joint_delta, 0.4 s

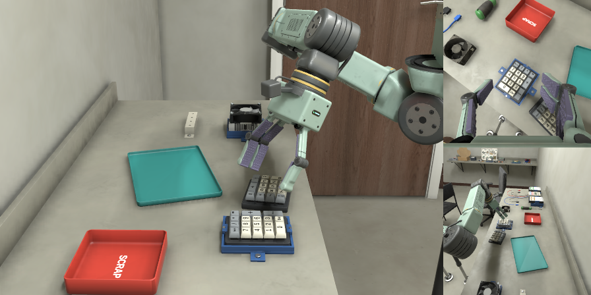R joints 30 108 -62 132 -85 85 66, 535 288 120, 37 34 -87, 68 -73 0, 90. Torso joints 573. Base. Camera 467 1071 498, 17 -91 -39, -98 -18 -1

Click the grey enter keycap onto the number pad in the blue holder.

done
